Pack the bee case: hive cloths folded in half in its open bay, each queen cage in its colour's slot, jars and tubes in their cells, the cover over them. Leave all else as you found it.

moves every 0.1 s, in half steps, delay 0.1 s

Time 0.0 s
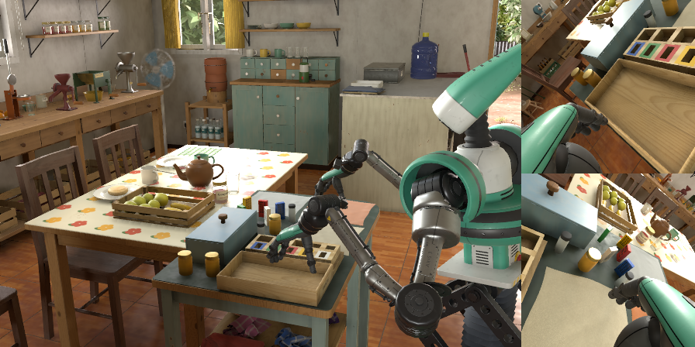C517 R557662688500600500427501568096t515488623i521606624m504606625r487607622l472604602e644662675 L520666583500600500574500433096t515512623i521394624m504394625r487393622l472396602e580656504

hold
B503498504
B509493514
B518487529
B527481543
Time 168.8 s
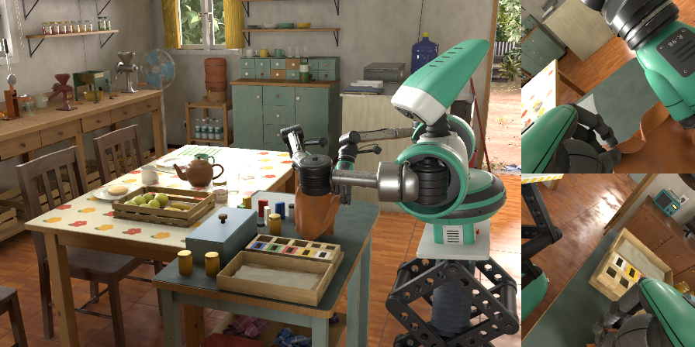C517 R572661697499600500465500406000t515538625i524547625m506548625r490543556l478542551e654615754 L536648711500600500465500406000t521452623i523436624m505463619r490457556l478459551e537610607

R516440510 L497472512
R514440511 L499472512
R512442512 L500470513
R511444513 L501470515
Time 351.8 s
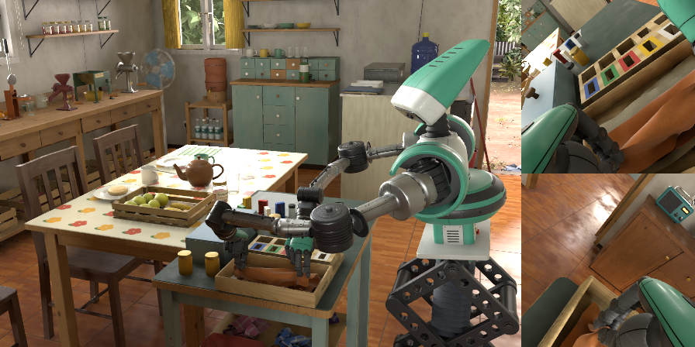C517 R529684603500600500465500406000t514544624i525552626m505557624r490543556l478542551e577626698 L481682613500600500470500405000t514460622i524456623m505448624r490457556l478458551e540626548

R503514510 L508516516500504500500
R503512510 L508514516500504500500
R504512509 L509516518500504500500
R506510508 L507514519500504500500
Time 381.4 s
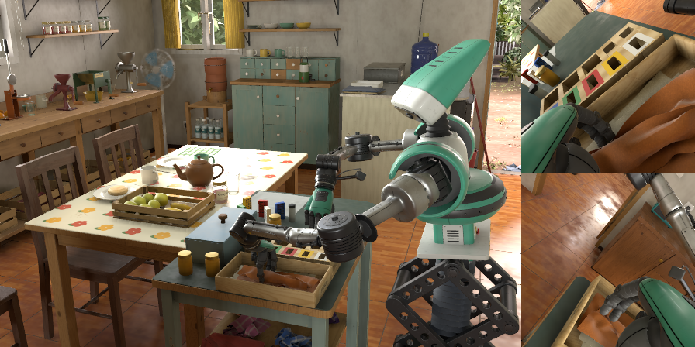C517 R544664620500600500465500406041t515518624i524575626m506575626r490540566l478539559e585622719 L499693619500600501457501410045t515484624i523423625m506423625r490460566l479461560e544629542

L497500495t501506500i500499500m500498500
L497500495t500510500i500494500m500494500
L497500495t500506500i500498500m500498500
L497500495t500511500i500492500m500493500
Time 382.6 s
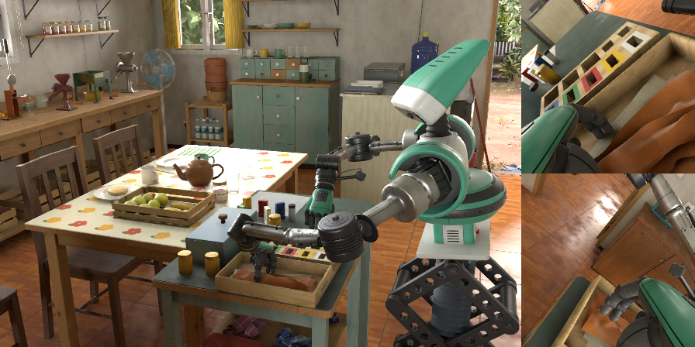C517 R544664620500600500465500406041t515518624i524575626m506575626r490540566l478539559e585622719 L498693617500600500457501410072t515497624i523411625m506410625r490460566l479461560e545629541

Lt500496500
hold
hold
L502496499505500497500
L500492500511500495500
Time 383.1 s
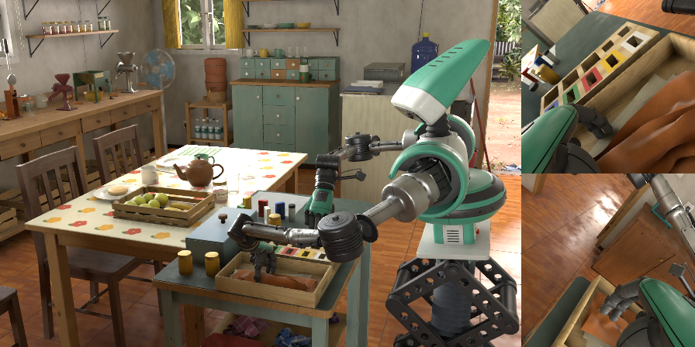C517 R544664620500600500465500406041t515518624i524575626m506575626r490540566l478539559e585622719 L498693617501600502457502410069t515495624i523411625m506410625r490460566l479461560e545629541

L501490502516500492500t500501500
L502490504518500491500
L504494505516500492500t500502500
L503496505514500493500
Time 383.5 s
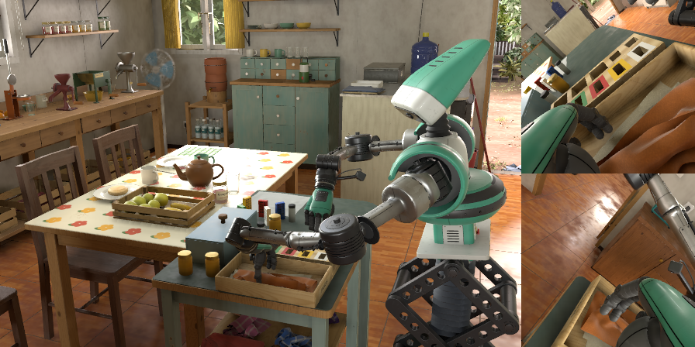C517 R544664620500600500465500406041t515518624i524575626m506575626r490540566l478539559e585622719 L499691618506599513458515411070t515495624i523411625m506410625r490460566l479461560e546631540

L505498511509500496500
L509498514
L511500517
L509500518
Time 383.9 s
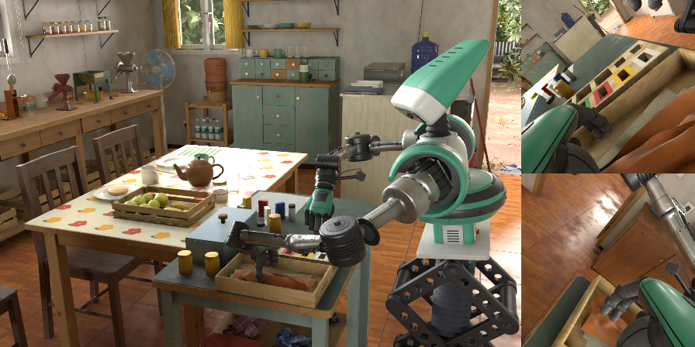C517 R544664620500600500465500406041t515518624i524575626m506575626r490540566l478539559e585622719 L500691620508598517458519411071t515496624i523411625m506410625r490460566l479461560e546632541

L510500520
L509498518
hold
L502500504
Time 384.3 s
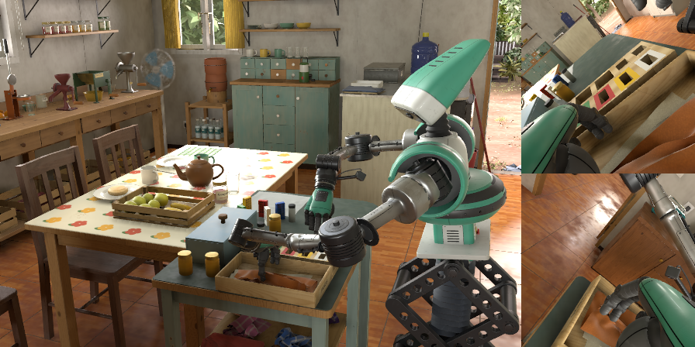C517 R544664620500600500465500406041t515518624i524575626m506575626r490540566l478539559e585622719 L502691624508598517458519411071t515496624i523411625m506410625r490460566l479461560e545632542

hold
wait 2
L500482500
L500466500t500499500
L500458500e498478492
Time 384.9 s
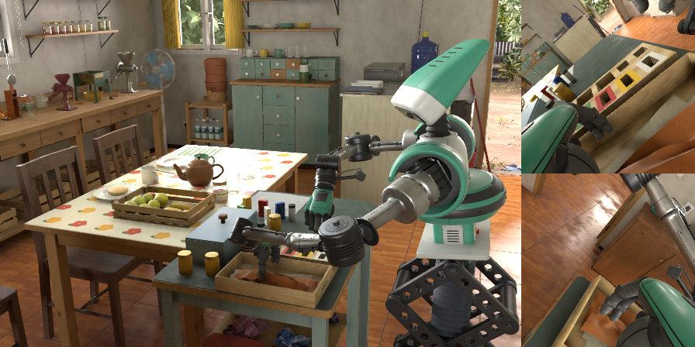C517 R544664620500600500465500406041t515518624i524575626m506575626r490540566l478539559e585622719 L502688624508598517458519411071t515496624i523411625m506410625r490460566l479461560e545631541

L502462499498500501500t500497500i500502500m500503500
L500462500493498503500i500501500m500501500
L497466499489494505500t501491500i500504500m500505500r500500498l500500498
L493468499487494504500t500496500i500504500m500504500r501500500l501500500
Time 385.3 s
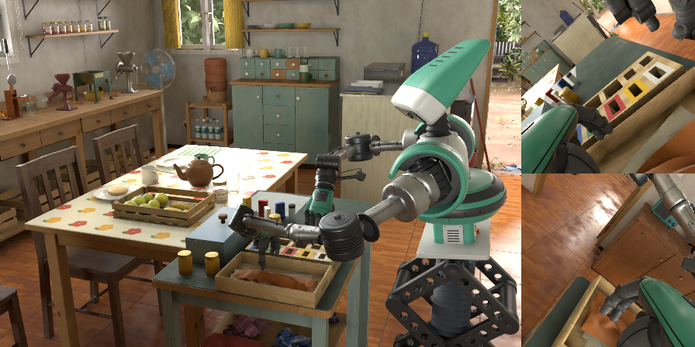C517 R544664620500600500465500406041t515518624i524575626m506575626r490540566l478539559e585622719 L501680624506599513459514410066t515493624i523412625m506412625r490460566l479461559e545627540

L489470496487494504500t500496500i500507500m500505500r500500501l500500501
L487474495487494506500t500496500m500505500r500500501l500500501
L486478494489494505500t500496500i500505500m500505500
L484484494489494505500t500496500i500505500m500505500
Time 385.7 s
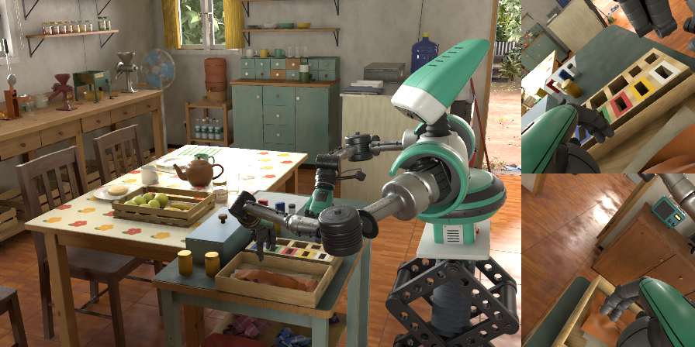C517 R544664620500600500465500406041t515518624i524575626m506575626r490540566l478539559e585622719 L499675622502600505463505407053t515487624i523419625m506419625r490460566l479461560e544624540

L485490496491496504500t500496500i500505500m500505500
L492494497495498503500t500496500i500504500m500504500
Lt500499500i500501500m500501500
Lt500493499i500504499m500504499r500500499l500500499
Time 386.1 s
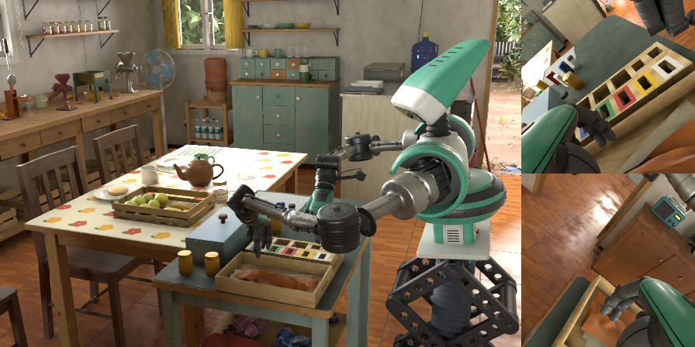C517 R544664620500600500465500406041t515518624i524575626m506575626r490540566l478539559e585622719 L497674622500600500465500406044t515483624i523424626m506424625r490460566l478461560e543623541

Lt500499500i500501500m500501500r500499500l501500500
R499500498 L498498501t500495500i500503500m500503500
R486508489 L490496507500498500500t500502500i500499500m500499500r500500501
R472516478t500501500 L480494514500496500500t500501500m500499500
